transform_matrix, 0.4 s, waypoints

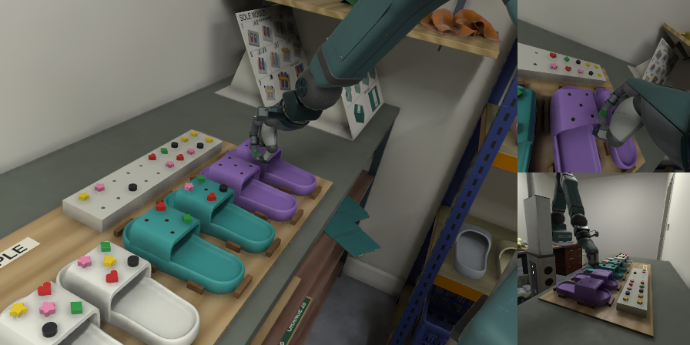R -103 -603 92, 9 -6 -99, -41 -91 2, 3, tips 17 33 106, 19 57 108, 6 45 64. Base. Camera 496 -75 518, -66 -57 -50, -71 68 16
matrix: 0.906 -0.415 0.086 -0.103 -0.411 -0.910 -0.059 -0.603 0.102 0.019 -0.995 0.092; gripper: 0.003; thumb: 0.017 0.033 0.106; index: 0.019 0.057 0.108; middle: 0.006 0.045 0.064
base: 0.000 0.000 0.000

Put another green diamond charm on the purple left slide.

matrix: 0.920 -0.385 0.077 -0.095 -0.382 -0.923 -0.052 -0.607 0.091 0.018 -0.996 0.076; gripper: 0.000; thumb: 0.017 0.034 0.105; index: 0.019 0.053 0.105
